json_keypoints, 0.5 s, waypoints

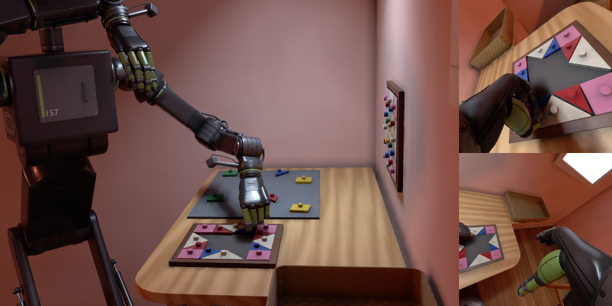R 420 76 1197, 0 0 -100, 100 0 0, 96, tips 15 -12 123, 21 106 124, 4 106 125, -13 107 122, -28 104 102. L 484 315 795, -1 1 -100, -85 53 1, 2, tips 18 -33 107, 18 -58 108, 6 -43 68, -10 -42 60, -21 -40 55. Base. Camera 1556 -438 1311, -81 54 -23, 56 83 -6
{"right": {"points": [420.3, 75.7, 1317.2, 362.1, 75.5, 1197.3, 478.1, 75.5, 1197.1], "thumb": [14.9, -12.0, 123.1], "index": [21.1, 105.6, 124.2], "middle": [3.9, 106.3, 125.3], "ring": [-12.6, 106.7, 121.6], "little": [-28.2, 104.3, 102.2]}, "left": {"points": [485.2, 314.0, 915.4, 474.7, 320.7, 795.5, 493.8, 308.9, 795.3], "thumb": [17.7, -33.0, 106.8], "index": [18.3, -57.5, 108.1], "middle": [6.2, -43.5, 67.8], "ring": [-10.1, -41.6, 60.5], "little": [-21.2, -40.4, 54.5]}, "base": [0.0, 0.0, 0.000]}

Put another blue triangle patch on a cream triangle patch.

{"right": {"points": [420.2, 75.6, 1317.3, 362.1, 75.4, 1197.3, 478.1, 75.5, 1197.2]}, "left": {"points": [483.7, 317.1, 912.5, 474.4, 323.3, 792.6, 491.4, 312.7, 792.4], "thumb": [17.6, -34.0, 106.1], "index": [19.3, -53.7, 106.3], "middle": [6.2, -43.6, 68.0], "ring": [-10.2, -41.5, 60.4], "little": [-21.4, -39.8, 54.0]}, "base": [0.1, -0.1, 0.000]}
